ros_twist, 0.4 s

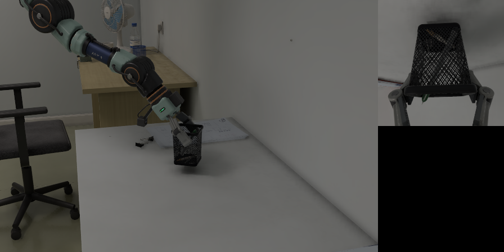R 374 548 102, 31 56 -77, -87 49 0, 75. Base. Camera 1544 247 536, -92 23 -32, 25 97 -1

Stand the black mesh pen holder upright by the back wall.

twist: {linear: {x: 0.000, y: 0.000, z: 0.000}, angular: {x: 0.00, y: 0.00, z: 0.00}}
gripper: {position: 0.069}
cmd_vel: {linear: {x: 0.000, y: 0.209}, angular: {z: 0.009}}
